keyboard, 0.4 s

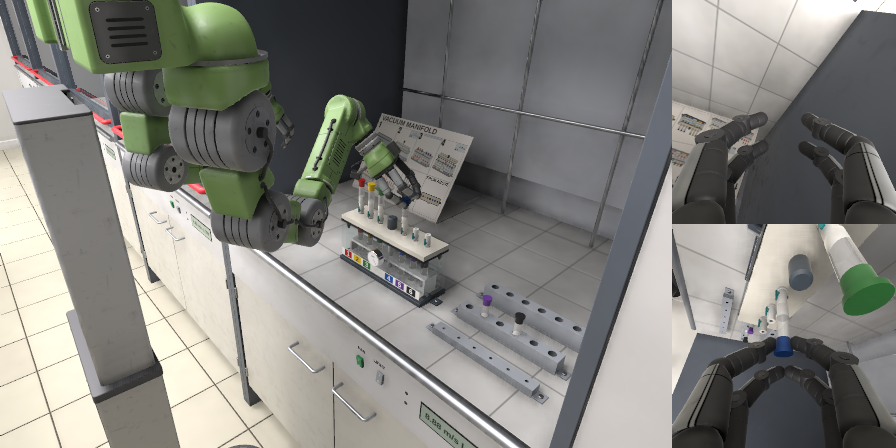R 175 450 1007, 62 75 -23, 35 0 94, 12, tips 18 -14 147, 18 14 147, -18 7 145, -18 -7 144. L -187 426 1403, 17 91 38, -91 0 41, 36, tips 19 26 147, 18 -26 147, -18 -26 147, -18 26 147. Base. Camera 695, 0 46 89, 100 1 0

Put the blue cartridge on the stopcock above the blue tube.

R> f1 w1 thumb 0 -6 2 index 0 8 2 middle 0 3 1 ring 0 -3 1
